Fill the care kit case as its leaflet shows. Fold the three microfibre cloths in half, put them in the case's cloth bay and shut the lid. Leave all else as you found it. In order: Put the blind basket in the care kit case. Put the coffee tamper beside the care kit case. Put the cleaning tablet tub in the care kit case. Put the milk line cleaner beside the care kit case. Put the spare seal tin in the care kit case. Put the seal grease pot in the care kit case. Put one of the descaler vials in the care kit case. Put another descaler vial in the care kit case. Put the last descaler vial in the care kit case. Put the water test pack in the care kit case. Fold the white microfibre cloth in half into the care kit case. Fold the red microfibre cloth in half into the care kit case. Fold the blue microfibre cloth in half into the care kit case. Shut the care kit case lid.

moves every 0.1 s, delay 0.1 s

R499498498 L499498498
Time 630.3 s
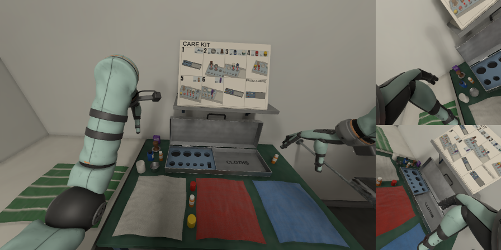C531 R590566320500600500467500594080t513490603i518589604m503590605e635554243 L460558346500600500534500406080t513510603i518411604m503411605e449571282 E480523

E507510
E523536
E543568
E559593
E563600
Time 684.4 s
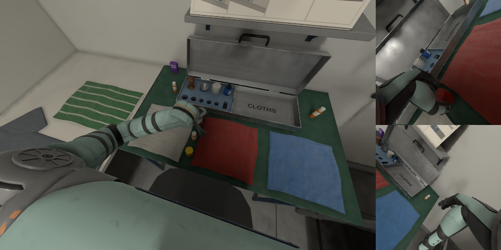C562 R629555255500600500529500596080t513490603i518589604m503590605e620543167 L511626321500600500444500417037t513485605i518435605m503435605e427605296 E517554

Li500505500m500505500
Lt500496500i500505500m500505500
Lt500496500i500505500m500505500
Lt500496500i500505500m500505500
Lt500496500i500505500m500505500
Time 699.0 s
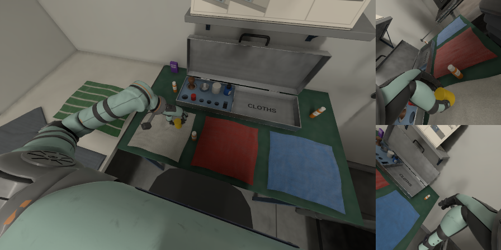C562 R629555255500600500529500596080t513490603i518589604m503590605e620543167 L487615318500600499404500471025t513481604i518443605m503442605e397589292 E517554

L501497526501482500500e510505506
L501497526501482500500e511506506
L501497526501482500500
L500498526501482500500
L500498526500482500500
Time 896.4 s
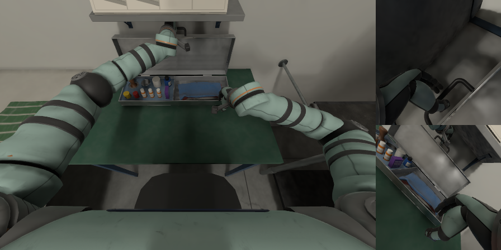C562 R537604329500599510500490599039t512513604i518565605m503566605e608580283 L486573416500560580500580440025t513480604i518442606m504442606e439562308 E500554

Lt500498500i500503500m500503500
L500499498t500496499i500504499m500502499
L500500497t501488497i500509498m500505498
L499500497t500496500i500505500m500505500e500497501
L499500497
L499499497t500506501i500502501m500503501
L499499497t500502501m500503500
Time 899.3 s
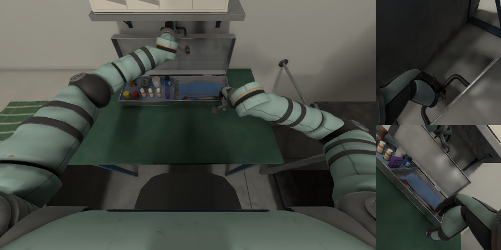C562 R537603329500599510500490599039t512513604i518565605m503566605e608580282 L486575413500560580500580440000t513463602i519457603m504460603e437563307 E500554

L500496486503500500500
L500495485503500500500t503481490i499513494
L499495483503500500500
L499495481504500500500
L499495480505500500500
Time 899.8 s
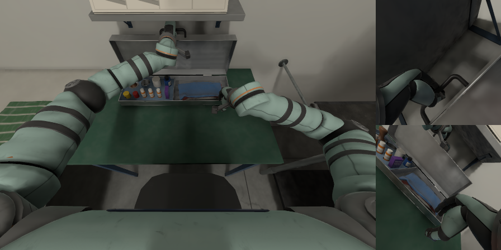C562 R537604329500599510500490599039t512513604i518565605m503566605e608580282 L486574406500555584500584445000t513462602i516457604m505460603e431568305 E500554

L499496480504500500500
L500497480503500500500t503480490
L500497481502500500500e491504496
L499496482
L499497484
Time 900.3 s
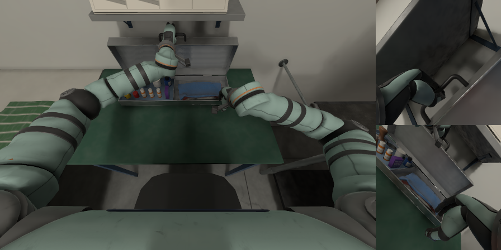C562 R537603329500599510500490599039t512513604i518565605m503566605e608580282 L486573397500550586500586450000t513463603i516457604m505460603e426572303 E500554

L500497487
L500497490
hold
hold
hold
L499497493
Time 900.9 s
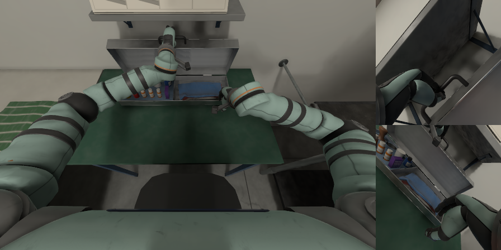C562 R537603329500599510500490599039t512513604i518565605m503566605e608580282 L486574393500550586500586450000t513463603i516457604m505460603e424574301 E500554

L499497489
L500498486499500500500
L500499483
L499500480499500500500
L500501478499500500500e493505495
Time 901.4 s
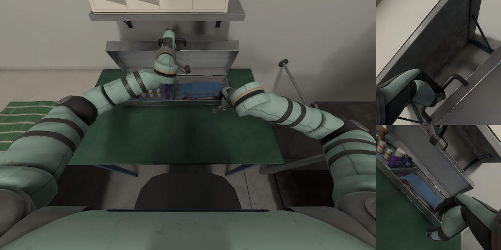C562 R537604329500599510500490599039t512513604i518565605m503566605e608580282 L486574388500551586500586449000t513463603i516457604m505460603e422576300 E500554

L500502476498500500500
L500503475497500500500
L500505475497500500500
L500505475498500500500
L500506475498500500500e495509493
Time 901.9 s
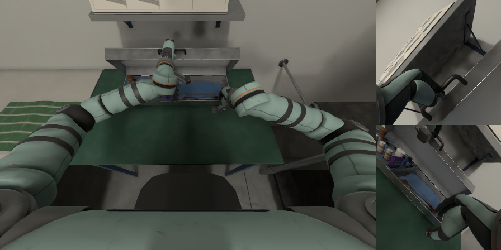C562 R537604329500599510500490599039t512513604i518565605m503566605e608580282 L486579376500555583500583445000t513464603i516458603m504461603e418583294 E500554

L500507476497500500500t503478489e496508493
L500508476497500500500e497510492
L500509476498500500500e498511491
L500510477498500500500e498511491
L500511478497500500500i501513494e498511491
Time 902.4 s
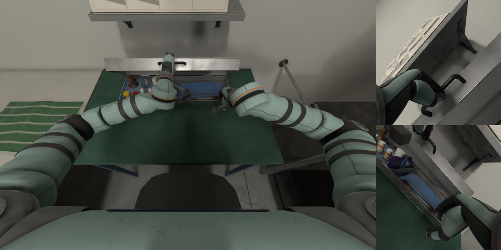C562 R537604329500599510500490599039t512513604i518565605m503566605e608580282 L486586365500559581500581441000t513464603i516458603m505461603e415588289 E500554

L500512478e499511491
L500513478498500500500e499511491
L501514480498500500500e499510491
L501514481498500500500
L500515481498500500500i500514493
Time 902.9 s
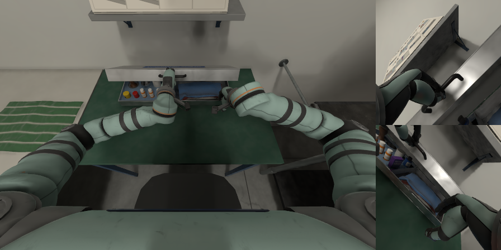C562 R537604329500599510500490599039t512513604i518565605m503566605e608580282 L486595356500562578500578438000t513463603i517457604m505460603e415594284 E500554

L501516482498500500500
L501516483
L500516484499500500500
L501515486499500500500e499505494
L501515487498501500500
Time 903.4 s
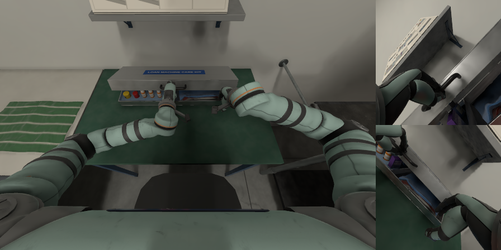C562 R537604329500599510500490599039t512513604i518565605m503566605e608580282 L486605350500564577500577436000t513463603i517456604m505459603e414599279 E500554

L501514488
L501513489499500500500
L501512490499500500500
L501510491499500500500
L500509492498500500500
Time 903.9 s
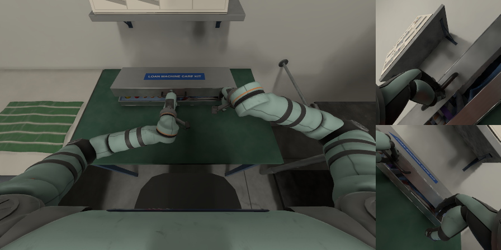C562 R537604329500599510500490599039t512513604i518565605m503566605e608580282 L486614347500566575500575434000t513462603i517456604m505459603e414602276 E500554

L500508492
L501507493i500516492m499506497e500500500
L501506494499501500500
L500504494
L500503494t503481490i500517492m501506497
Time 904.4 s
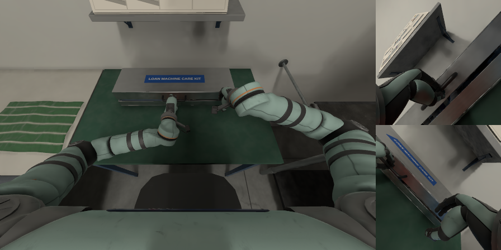C562 R537604329500599510500490599039t512513604i518565605m503566605e608580282 L486619346500568574500574432000t512461602i516456604m502460603e414602275 E500554

L500503494
L500502494499500500500m502506497
hold
hold
hold
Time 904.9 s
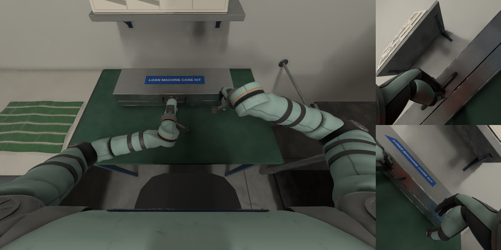C562 R537604329500599510500490599039t512513604i518565605m503566605e608580282 L486622345500569573500573431000t513462603i518456605m504460604e414603275 E500554

L501497496
L501498497
L501498498
L501499498
L501499498
L501500499
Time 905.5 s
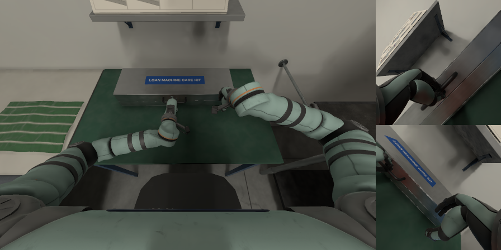C562 R537604329500599510500490599039t512513604i518565605m503566605e608580282 L486622346500568573500573432000t513462603i518456604m504461603e415603275 E500554

hold
L500500498t503480489
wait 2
L500500498t502485493i499512494m500504498
L500499498t501495498i500504498m500501499
L500498498t500501500i499500500m500499500
L501496498i499500500
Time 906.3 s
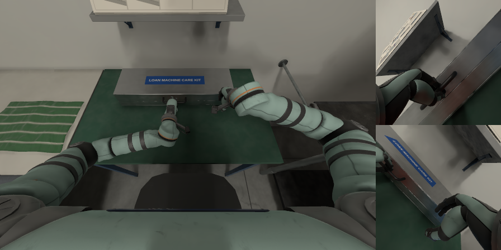C562 R537604329500599510500490599039t512513604i518565605m503566605e608580283 L486622346500568573500573432000t513462603i519455605m504460603e415603276 E500554

L501496498t500501500i499500500m500499500
L500496498t500499500
L500496498t500502500i500497500m500497500
Lt499511500i500491500m500487501
L500497498t499515500i500490500m500484501
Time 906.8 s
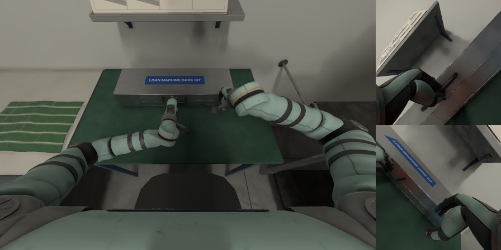C562 R537604329500599510500490599039t512513604i518565605m503566605e608580283 L486622346500569573500573431000t513466603i518453605m504457604e415603276 E500554

Lt499516500m499485501
Lt500507501m499493501
Lt500501501m499499500
L499498499m500501500
hold
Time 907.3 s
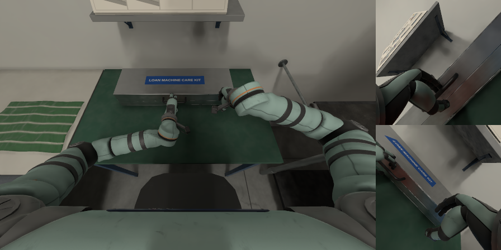C562 R537604330500599510500490599039t512513604i518565605m503566605e608580283 L486621346500569573500573431024t512480604i518444605m503442605e415603276 E500554

L500496497
L500495495i500499500
L500493493
L499491492t500502500i500498500m500498500
L499490490
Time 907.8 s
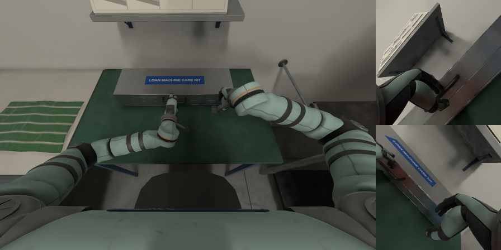C562 R537604330500599510500490599039t512513604i518565605m503566605e608580283 L486619344500569573500573431022t512478604i518443605m504443605e414604275 E500554

Rt500499500i500501500m500501500 L500489489t500503500i500497500m500497500e499500499
R500498498 L500489490498500501500t500503500i500497500m500497500e499499501
R500497498499500500500t500497500i500503500m500502500 L500489491496500501500
R500495499m500502500 L500488491496500500500t500505500i500496500m500496500
R500494499499500500500m500502500 L500487490495500499500t500503500i500498500m500498500
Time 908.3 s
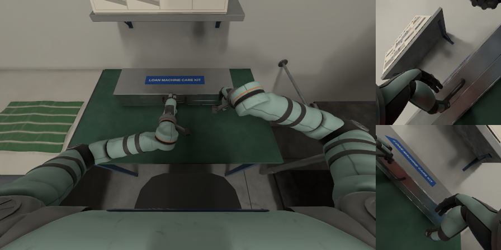C562 R538603329500600509500491600042t512512604i518567605m503567605e608579283 L486614339500571570500570429029t512482604i518440605m504439605e413604274 E500554

R500494498t500497500i500503500m500503500 L500487491495500500500t500506500i500494500m500495500
R500494498499500500500 L500488491495499500500t500502500i500498500m500498500
R500493498t501495500i500505500m500505500 L500489492494499500500t501506500i500494500m500494500
R500493498499500500500t501498500i500502500m500502500 L500488493494500500500t501502500i500498500m500498500
R500493498t500495500i500505500m500505500 L500488494494500500500t500507500i500493500m500493500e504500503
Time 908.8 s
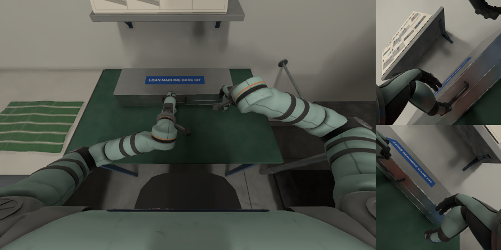C562 R538601329500600508500492600049t512508604i518570605m503570605e608578284 L486609334500578563500563422039t512487605i518435605m504435605e415606272 E500554

R500493498499500500500t500498500i500502500m500502500 L500489495494500500500t500502500i500498500m500498500e506500503
R500493498498500500500t500494500i500505500m500506500 L500488495494500500500t500507500i500493500m500493500e508503501
R500493498t500498500i500502500m500502500 L500489495494500500500t500502500i500498500m500498500
R500493498499500500500t500494500i500506500m500506500 L500489496494500500500t500507500i500493500m500493500
R500493498t500498500i500502500m500502500 L500489496494500500500t500502500i500498500m500498500
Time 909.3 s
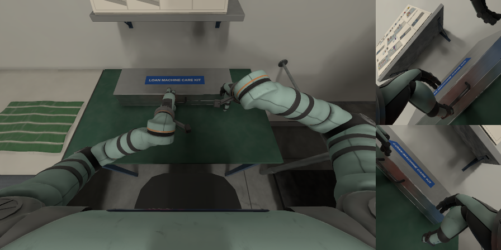C562 R538598328500600505500495600060t513503604i518576605m503576605e608574286 L486603331500585552500552415053t513494605i518427605m504427605e420608273 E500554

R501493498499500500500t500494500i500506500m500506500 L500489496494500500500t500507500i500493500m500493500
R501493498498500500500t500497500i500502500m500502500 L500489496494500500500t500503500i500498500m500498500
R500493498t500494500i500506500m500506500 L500489495494500500500t500508500i500493500m500493500
R500493498499500500500t500497500i500502500m500503500 L499489495494500500500t500503500i500498500m500497500
R500494498t500495500i500505500m500506500 L499489496494500500500t500508500i500493500m500492500
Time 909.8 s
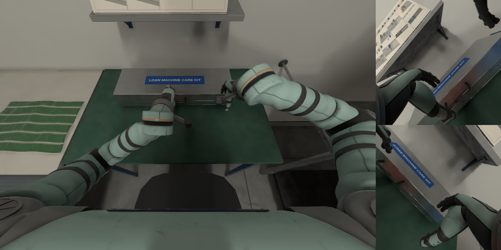C562 R538595328500600503500497600074t512496605i518583605m503583606e609571287 L487598329500591541500541409069t512501605i518420605m503420605e429611272 E500554

R500494498499500499500m500503500 L500489496494500500500t500503500i500497500m500497500
R500494498t500496499i500504499m500504500 L500489496494499500500t500507499i500493499m500493500
R500494498499500500500 L500490496495500500500t500503499i500497499m500497500e521502501
R500495498t500497499i499502499m500503499 L500493496496500500500t500504499i500496499m500495500e513500502
R499496499499500500500m500502500 L499495497e509500501
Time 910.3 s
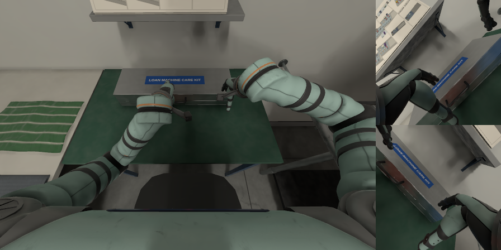C562 R539592327500600501500499600080t512491604i518588605m503588606e609569288 L486593327500595531500531405080t512509604i518413605m503413605e440612272 E500554

Le504499500
Ri500501500 L499498499500500500500
hold
hold
L500499499
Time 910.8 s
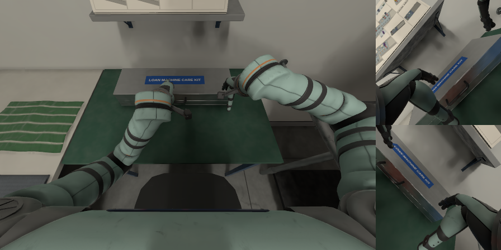C562 R539592327500600500500500600080t512489603i518590604m503590606e609568288 L486592327500596530500530404080t512510603i518411604m503410605e441612271 E500554

hold
hold
hold
hold
hold
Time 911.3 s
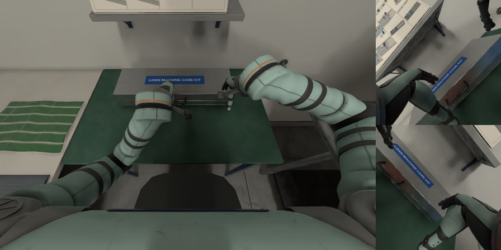C562 R539592327500600500500500600080t512489603i518589604m503590606e609568288 L486592327500596530500530404080t512510603i518411604m503410605e441612271 E500554

hold
hold
hold
hold
hold
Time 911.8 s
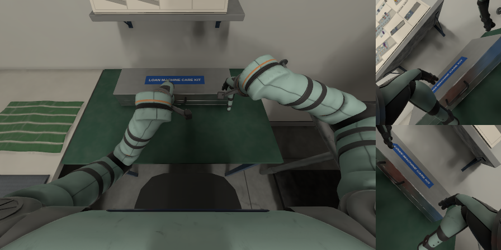C562 R539592327500600500500500600080t512489603i518589604m503590606e609568288 L486592327500596530500530404080t512510603i518411604m503410605e441612271 E500554

done
